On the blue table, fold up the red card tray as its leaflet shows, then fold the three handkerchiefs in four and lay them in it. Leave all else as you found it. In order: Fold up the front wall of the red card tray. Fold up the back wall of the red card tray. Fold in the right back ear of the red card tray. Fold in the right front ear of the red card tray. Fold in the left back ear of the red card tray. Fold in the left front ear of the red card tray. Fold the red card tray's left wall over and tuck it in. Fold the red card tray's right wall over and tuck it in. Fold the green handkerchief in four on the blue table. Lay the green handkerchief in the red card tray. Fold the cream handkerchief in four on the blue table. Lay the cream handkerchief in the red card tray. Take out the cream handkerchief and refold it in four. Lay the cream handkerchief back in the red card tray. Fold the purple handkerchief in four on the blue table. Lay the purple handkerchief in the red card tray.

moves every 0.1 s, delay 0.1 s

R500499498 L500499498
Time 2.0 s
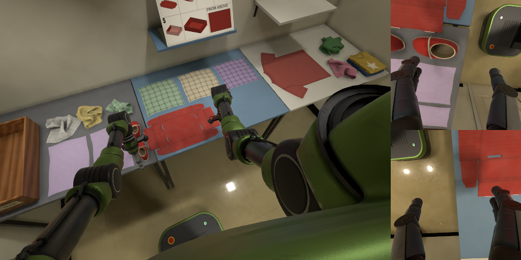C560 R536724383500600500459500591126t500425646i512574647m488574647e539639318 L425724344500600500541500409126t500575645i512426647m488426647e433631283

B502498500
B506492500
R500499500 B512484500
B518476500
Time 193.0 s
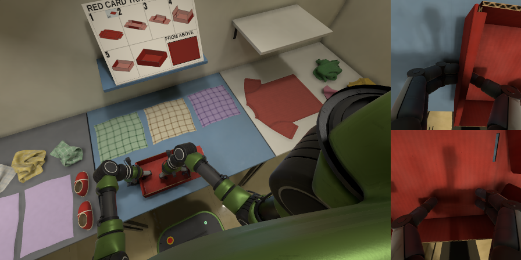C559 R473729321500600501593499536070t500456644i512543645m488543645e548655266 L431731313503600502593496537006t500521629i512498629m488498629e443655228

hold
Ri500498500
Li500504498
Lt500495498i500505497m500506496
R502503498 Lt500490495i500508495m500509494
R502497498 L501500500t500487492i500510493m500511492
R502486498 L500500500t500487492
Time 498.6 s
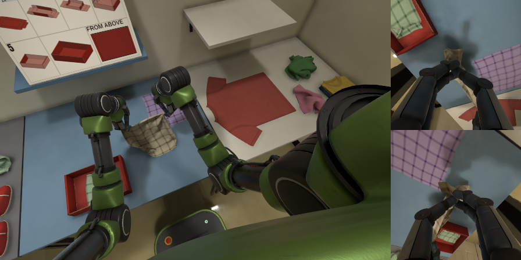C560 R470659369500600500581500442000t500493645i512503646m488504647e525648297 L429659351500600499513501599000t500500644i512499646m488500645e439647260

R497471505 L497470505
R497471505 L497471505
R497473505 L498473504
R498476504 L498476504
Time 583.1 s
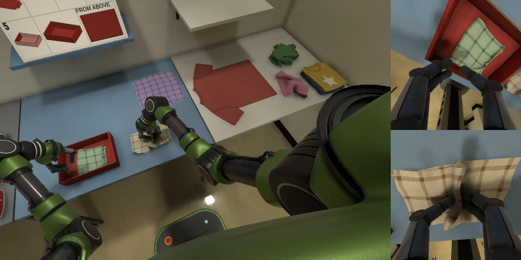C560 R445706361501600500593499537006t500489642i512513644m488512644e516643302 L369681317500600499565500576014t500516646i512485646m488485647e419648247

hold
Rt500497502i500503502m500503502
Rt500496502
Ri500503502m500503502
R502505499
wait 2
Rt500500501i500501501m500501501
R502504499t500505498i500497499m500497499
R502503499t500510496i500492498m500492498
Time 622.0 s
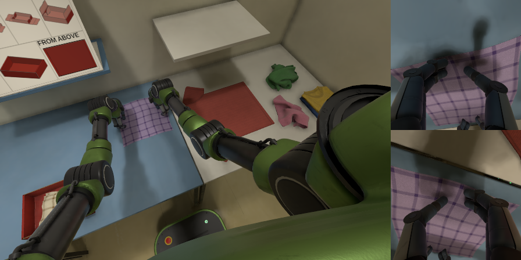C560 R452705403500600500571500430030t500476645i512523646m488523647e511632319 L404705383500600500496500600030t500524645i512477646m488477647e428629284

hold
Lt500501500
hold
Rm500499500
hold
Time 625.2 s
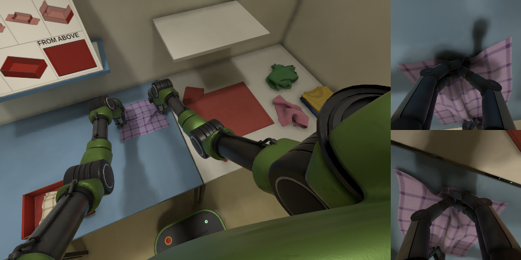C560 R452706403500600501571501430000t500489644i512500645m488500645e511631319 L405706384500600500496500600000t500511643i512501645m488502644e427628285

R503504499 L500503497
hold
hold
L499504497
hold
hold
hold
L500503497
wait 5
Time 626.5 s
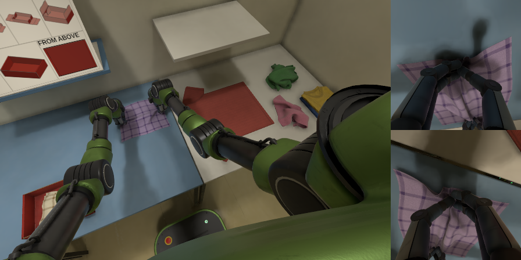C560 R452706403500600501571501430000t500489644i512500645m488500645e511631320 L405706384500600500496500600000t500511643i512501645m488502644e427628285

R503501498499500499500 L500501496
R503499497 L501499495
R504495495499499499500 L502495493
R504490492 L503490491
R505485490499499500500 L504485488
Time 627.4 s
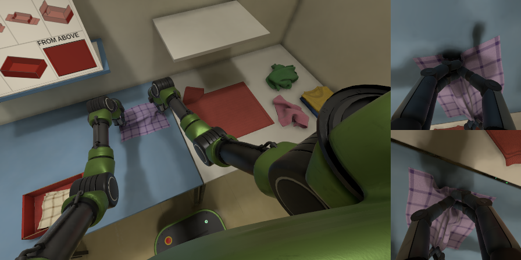C560 R454699398500600500573500432000t500489644i512500645m488500645e515637313 L408699378500600500498500600000t500511643i512501645m488502644e430636276

R507484486499498499500 L506484485
R507484486500498499500 L506484485500501500500
R507484486 L506484485
R507485487500498500500 L506485486500501500500
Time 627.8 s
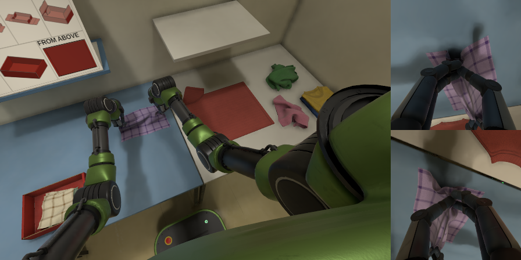C560 R456694393501600500574499433000t500489644i512500645m488500645e517639310 L410694373500600500499500600000t500511643i512501645m488502644e432639272

R506487489 L506487487
R505490492 L504490490499501500500
R503493494 L503493493
R502496496 L501496495500501500500
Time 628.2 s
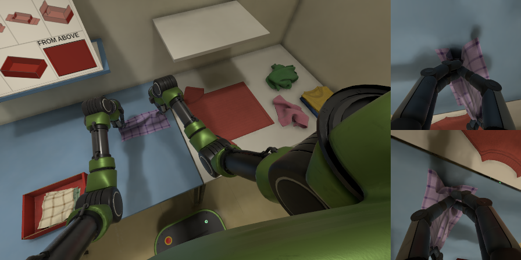C560 R458690390500600499575499434000t500489644i512500645m488500645e519642307 L411690369500600500500500600000t500511643i512501645m488502644e433642268

hold
hold
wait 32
R501497498500499500500 L501497498
R502495496 L501495496
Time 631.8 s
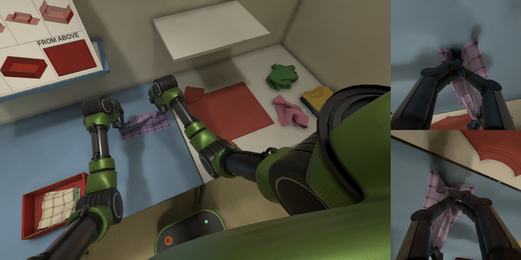C560 R458689390501600499576499434000t500489644i512500645m488500645e519642307 L411689369500600500501500600000t500511643i512501645m488502644e433642268

R502491493 L502491492
R503489490 L503489489
R503486488 L503486487500501500500
R504485486500499500500 L503485485
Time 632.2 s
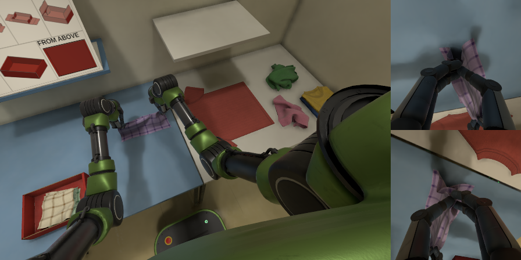C560 R458686387500600499576499435000t500489644i512500645m488500645e520643305 L412687366500600500501500600000t500511643i512501645m488502644e434643265

R504483485 L503484485
R503483485 L504484484
R503482486 L503483485499501500500
R502482487500499500500 L502481486
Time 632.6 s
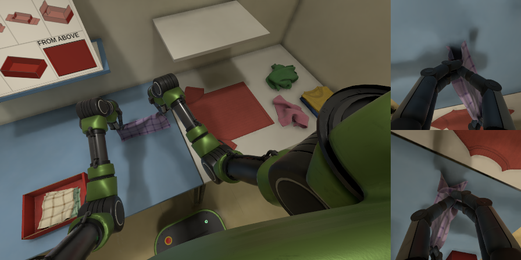C560 R459681382500600499577499436000t500489644i512500645m488500645e521645302 L413681362500600500502500600000t500511643i512501645m488502644e434645262

R502481488 L501481487
R501481489500499499500 L501481488500501500500
R501482490500499499500 L501482489
R501484491 L500483491500501500500
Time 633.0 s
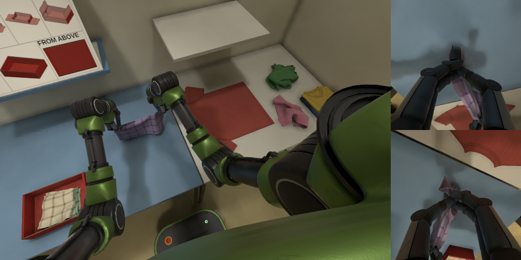C560 R460675379500600500577500436000t500489644i512500645m488500645e521645301 L414676358500600500503500600000t500511643i512501645m488502644e435646260

R501487493 L500487492
R500490495 L500490495
R500494496
L500497498
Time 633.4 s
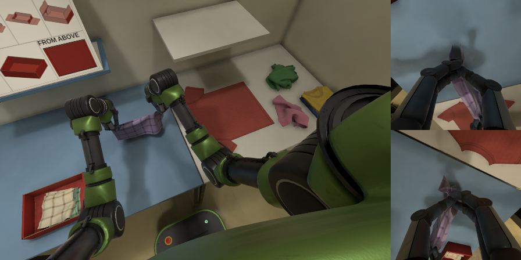C560 R460670377501600500578499437000t500489644i512500645m488500645e521645300 L414671355500600500504500600000t500511643i512501645m488502644e434646260

hold
hold
hold
hold
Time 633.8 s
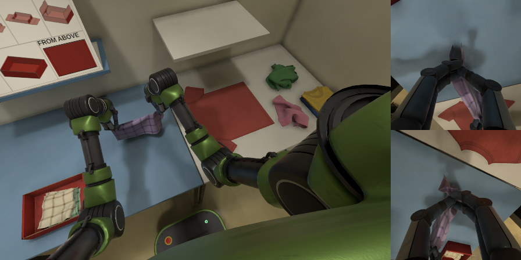C560 R460670376501600499578499437000t500489644i512500645m488500645e521645300 L414670355500600500503500600000t500511643i512501645m488502644e434646260

hold
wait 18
R501501499500499500500 L501501498
R502504497 L502503497
R503507495 L502507495
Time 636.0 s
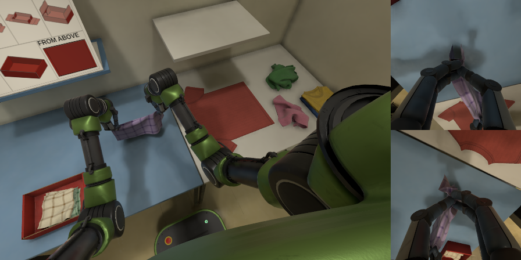C560 R460671376501600499578499438000t500489644i512500645m488500645e521645300 L414671355500600500504500600000t500511643i512501645m488502644e435646259

R503510494 L503510494
R504513493500499500500 L503513492
R504515492 L504515491
R505515490 L504515490
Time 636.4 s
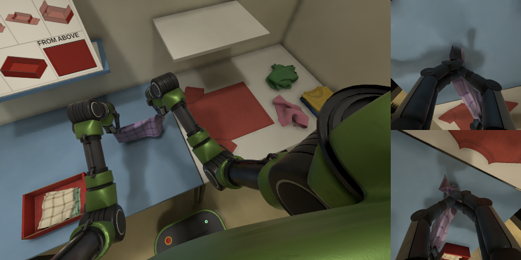C560 R461674374501600499579499438000t500489644i512500645m488500645e522646298 L415675353500600500504500600000t500511643i512501645m488502644e435647257

R506514488500499500500 L505514489
R506511487 L506511487500501500500
R507509485500499500500 L507509485
R507508484500499500500 L507508484
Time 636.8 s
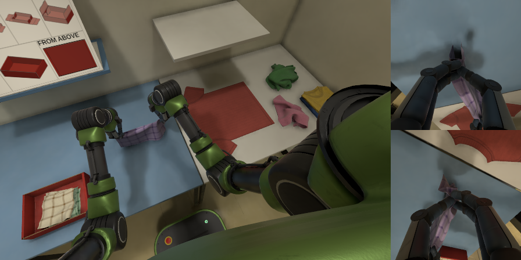C560 R463680370501600499579499439000t500489644i512500645m488500645e526649293 L417680349500600500504500600000t500511643i512501645m488502644e437650251

R508507483500498500500 L507508483
R508507483 L507508483500501500500
R508507483 L508507483
R508507484500499500500 L508507483
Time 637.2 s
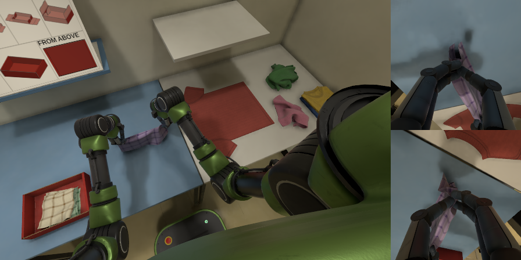C560 R465682364501600499580499441000t500489644i512500645m488500645e529651288 L419683343500600500505500600000t500511643i512501645m488502644e439652245

R508508484 L508508483
R508508484500499500500 L507508484
R508509484500499500500 L507509484500501500500
R507510485 L507510485
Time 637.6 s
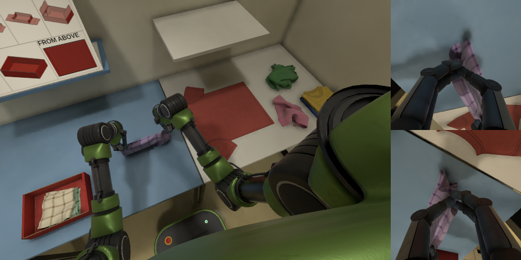C560 R467685360501600499581499441000t500489644i512500645m488500645e532652285 L421685338500600500505500600000t500511643i512501645m488502644e440653241

R507511485500499500500 L507511485
R507511485 L507511485500501500500
R507511485500499500500 L506511485
R507511485500499500500 L506511485
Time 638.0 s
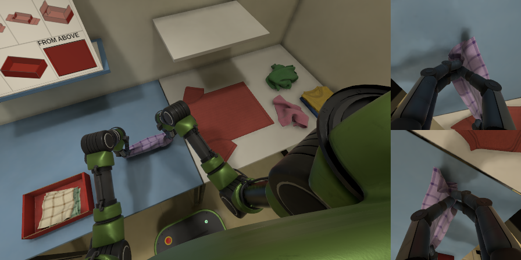C560 R470689354501600499582499442000t500489644i512500645m488500645e536654279 L424690333500600500507500600000t500511643i512501645m488502644e442654233

R507511485 L506511485
R507511485500499500500 L507511485500501500500
R507511485 L507511485
R507511486 L507511486
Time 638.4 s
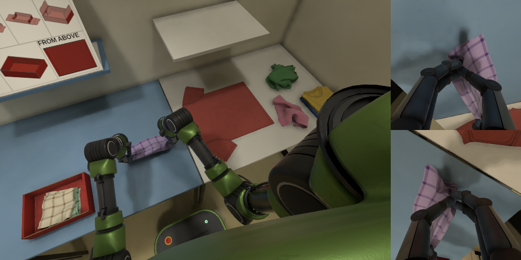C560 R472693349501600499582499443000t500489644i512500645m488500645e540654274 L426694328500600500508500600000t500511643i512501645m488502644e443655228

R507511486500499500500 L506511485500501500500
R507511485 L506511485
R506511485 L506511485
R507511485500499500500 L507511485500501500500
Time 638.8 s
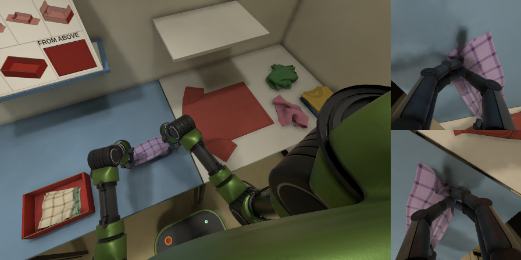C560 R474697345501600499583499444000t500489644i512500645m488500645e543655271 L428697324500600500508500600000t500511643i512501645m488502644e444655223

R507511485 L507511485
R507510485 L507510485500501500500
R507509484500499500500 L507510485500501500500
R507508485 L506508486
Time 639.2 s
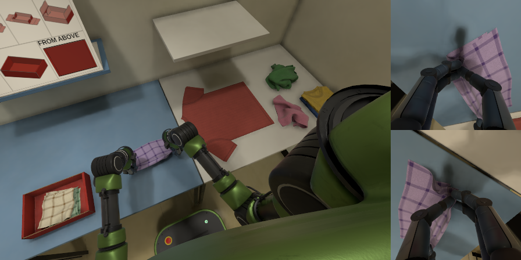C560 R476701340501600499583499445000t500489644i512500645m488500645e546655266 L430701319500600500509500600000t500511643i512501645m488502644e446655218

R506507487500499500500 L506507486500501500500
R505506490500499500500 L505505489
R504504492 L504504492
L502502496
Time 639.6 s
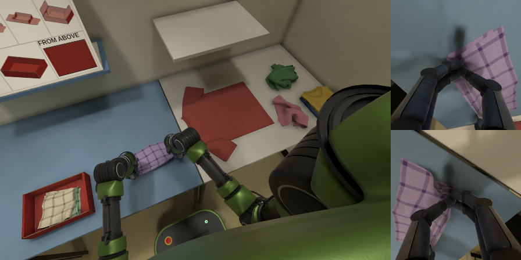C560 R478704336501600499584499446000t500489644i512500645m488500645e550655262 L432704315500600500511500599000t500511643i512501645m488502644e446654212

hold
hold
hold
R502500497t500519490i500487493m500487493 L501500496t500482491i500512493m500510494
R504500495t500507496i500501498m500501498 L501500494t500494497i500498498m500496499
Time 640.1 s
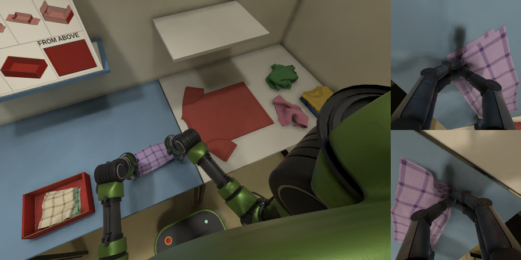C560 R479704335501600499584499446000t500489644i512500645m488500645e551654262 L433704314500600500511500599000t500511643i512501645m488502644e447654212

R505499493t500492501i500515501m500516501 L502499491t500508501i500482501m500481502
R506499492t500487502i500522502m500522502 L502499490t500513503i500476502m500476503
R507498492t500484503i500523502m500522502 L502498489t500516503i500477502m500478503
R507498492t500491501i500513501m500512501 L502498490t500509502i500488501m500488501
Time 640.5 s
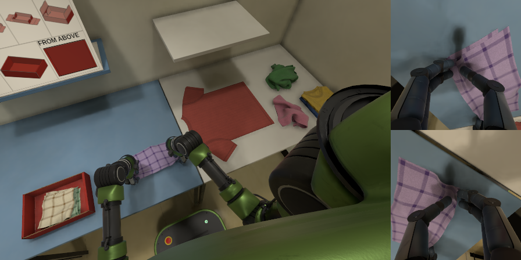C560 R480704333501600499584499446023t500479645i512519646m488519646e553654260 L433704311500600500511500599023t500521645i512481646m488481646e447654209

R506497492t500497500i500504500 L502497490t500503500
R506496492 L502496491m500499500
R504495493 L502495492i500501500
R504494495 L501494494
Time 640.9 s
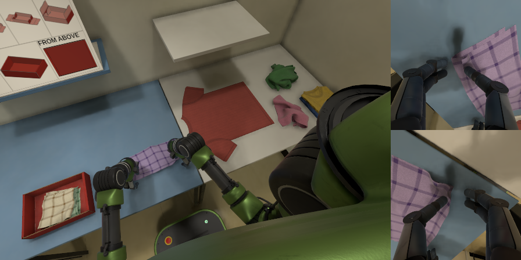C560 R482703330501600499584499446031t500475645i512523647m488523646e555654258 L434703308500600500511500599031t500524645i512476646m488477646e448653206

R503492496 L501492494500501500500
R503489496500499500500 L501489495500502500500
R502486497500497500500 L501485496500504500500
R501483498500496500500 L501483498500506500500
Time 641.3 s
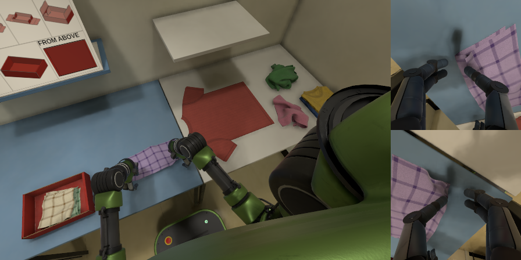C560 R483699329501600499585499447031t500475645i512523647m488523646e555654257 L434700306500600500513500599030t500524645i512477646m488477647e448653205

R501483499500496500500 L500483499500506500500
R501484499500496500500 L500485500500506500500
R501488499500497500500 L500488500500504500500
R500491499500498500500 L500491499500503500500
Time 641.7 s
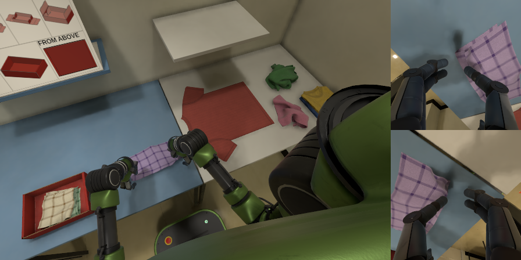C560 R484694329501600499587499451031t500475645i512523647m488523646e555654257 L434695307500600500519500598030t500524645i512477646m488477647e448653206

R500495499
L501497499500501500500
hold
hold
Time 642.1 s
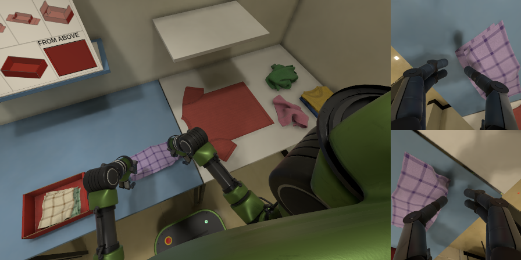C560 R483693329501600499588499452031t500475645i512523647m488523646e554654258 L434693306500600500521500598030t500524645i512477646m488477647e448653206

hold
R497499498501498501500t500504500i500496500m500496500 L499500500500502500500t500496500i500504500m500504500
R493499495502497502500i500495500 L497500502501504500500m500505500
R487500492505495504500t500504500i500495500m500496500 L494500503503507499500t500496500i500505500m500505500
R482501488506493506500t500504500i500495500m500496500 L491501505504509498500t500496500i500505500m500505500
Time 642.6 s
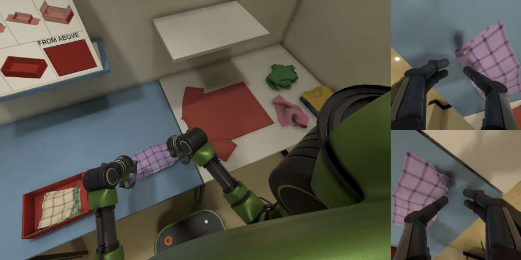C560 R482693328500600500588500453026t500478645i512521647m488521646e555654257 L434693307500600500523500597025t500522645i512480646m488479647e448653207

R476501486508491507500t500504500i500496500m500496500 L489501506505512497500t500496500m500504500
R473500484509489508500t500501500i500499500m500499500 L488501508506514497500t500497499i500502499m500502499
R471501483510488509500t500506499i500495499m500496499 L487501509506515497500t500491497i500507498m500507498
R471501482510488509500t500502500i500499500m500498500 L486502509506515497500t500499500i500501500m500501500
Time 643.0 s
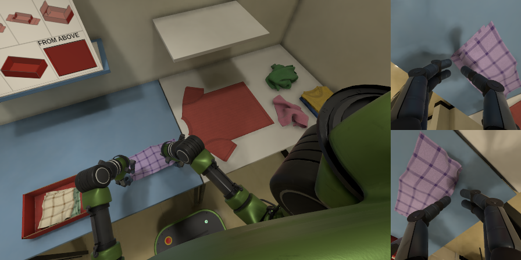C560 R473693324491599510593512465017t500482645i512516647m488517646e559653256 L430694310504600506538493592016t500517645i512485646m488484646e449654210

R470501482510488509500t500504499i500496499m500497499 L486502508506515497500t500495499i500504499m500505499
R470502483510488509500t500499501i500501501m500499501 L486502508506515497500t500504502i500497501m500498501
R469503484509489509500 L487502509506515497500t500502501i500498501
R469503487509489509500 L488502510506515497500
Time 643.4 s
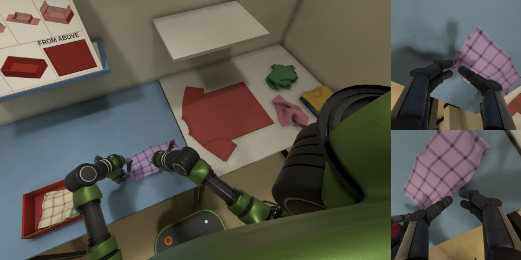C560 R462694318479596520595525481012t500485645i512514646m488515646e563652257 L425695313510599512554485583011t500514645i512487646m488487646e448655216

R468503489509489508500i500501500 L491504511506515496500
R468503490509489508500 L493505513506515495500
R468503490509489508500 L496507514506515495500
R468503490509489508500 L498508515506515494500
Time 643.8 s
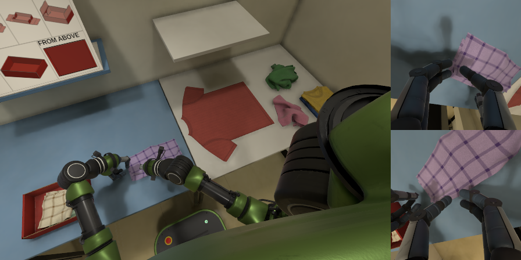C560 R452695315468591526594534495014t500484646i512515647m488515647e562653259 L422696317516597516565477572013t500516645i512485646m488485646e445655221

R468503491509489507500 L499508515505515494500
R468504491509490507500 L499508515505514494500
R471505491507491506500 L499509513504512495500
R475506492505493505500 L500510510504510496500
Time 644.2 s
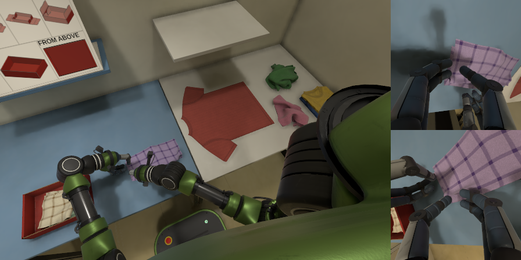C560 R440696312457585531590542511014t500484646i512515647m488515647e559654262 L422699322526595519575468557013t500516645i512485646m488485646e440654229

R483507493503496503500 L500509506503507497500
R489507494502498502500 L500508503
R495505496 L501505500
hold
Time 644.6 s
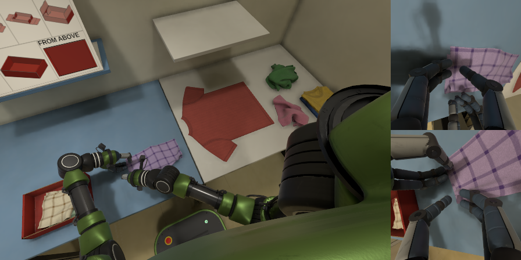C560 R433699310452581532587545519014t500484646i512515647m488515647e556654264 L421703325532593519579462549013t500516645i512485646m488485646e437654234

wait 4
L501500500
hold
hold
hold
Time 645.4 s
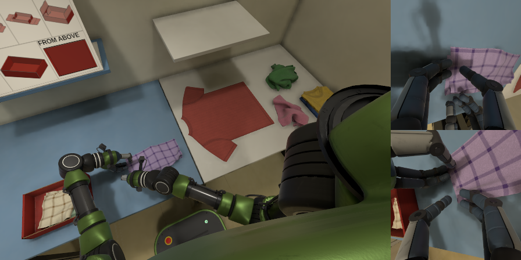C560 R432699309451581532587545519014t500484646i512515647m488515647e555654264 L422703325532593520579463549013t500516645i512485646m488485646e437654234

L501500500
L502502500
L502503500
L501503500
L501502499
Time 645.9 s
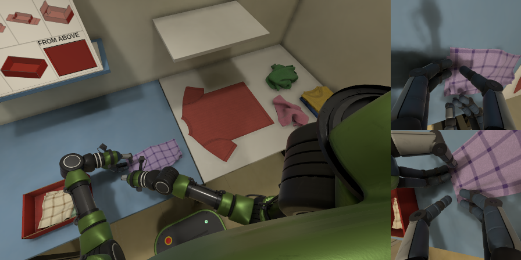C560 R432699309451581532587545519014t500484646i512515647m488515647e555654264 L422704326532593520579463549013t500516645i512485646m488485646e437654234

L501502499
L501502499
Lm500499501
Li500498501m500498501
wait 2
L501502500i500497502m500497502
R500500501
R500501501 Li500496502m500496502
R498503503
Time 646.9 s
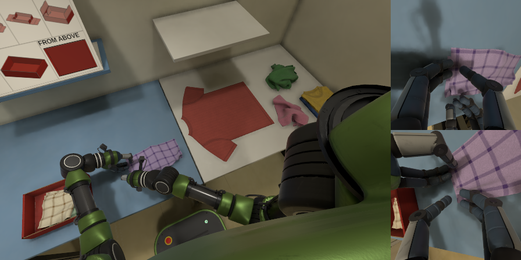C559 R432699310451581532587545519014t500484646i512515647m488515647e555654264 L422705326532593520579463549012t500516645i512487646m488487646e437654234

R497504504 L501502499m500495502
R496504506 Li500495502
R496504507 Lm500494502
R496503507 Li500494502
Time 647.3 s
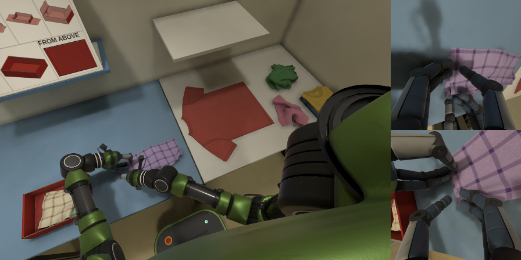C560 R431701312451581532587545519014t500484646i512515647m488515647e553654265 L422704326532593520579463549012t500516645i512487646m488487646e437654234

R497502506
Lm500493502
L501502499i500494502
R500500500 Li500493502
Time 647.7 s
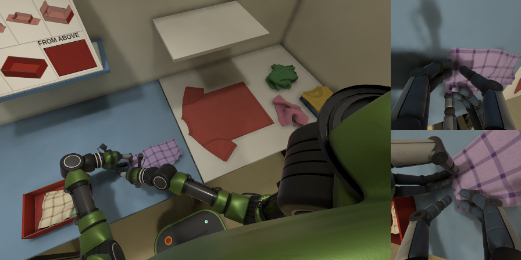C560 R430702313451581532587545519014t500484646i512515647m488515647e551655265 L422704326532593520579463548012t500516645i512486646m488486646e437654234

L501501499m500493502
hold
L501502499m500493502
hold
R500500499
L500502499
R500501499
R500501500
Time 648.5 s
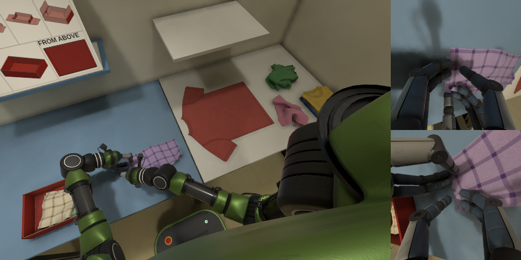C560 R430702313451581532587545519014t500484646i512515647m488515647e551655265 L422704326532593520579463548014t500516645i512485647m488485647e437654234

hold
R501501500
hold
Li500494502
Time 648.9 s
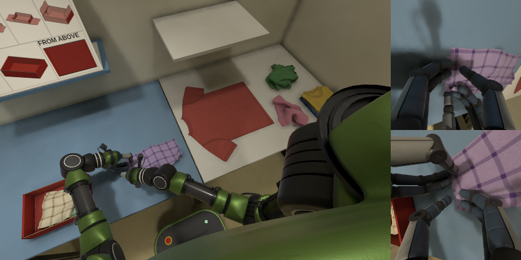C560 R430702314451581532587545519014t500484646i512515647m488515647e551655265 L422704326532593520579462548014t500516645i512485647m488485647e437654234

hold
R500499499
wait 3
R500500500
hold
R500501500
R500501499
hold
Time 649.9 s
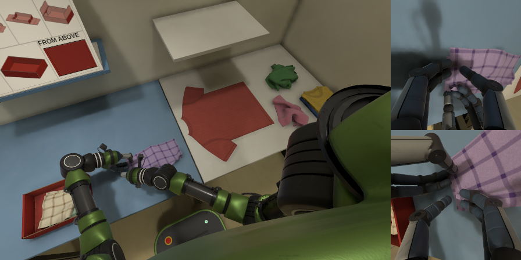C560 R430703314451581532587545519014t500484646i512515647m488515647e551655265 L422704326532593520579462548014t500516645i512485647m488485647e437654234

R501501499
R501501499
R501502498m500501500
R502501496
R502501495m500502500
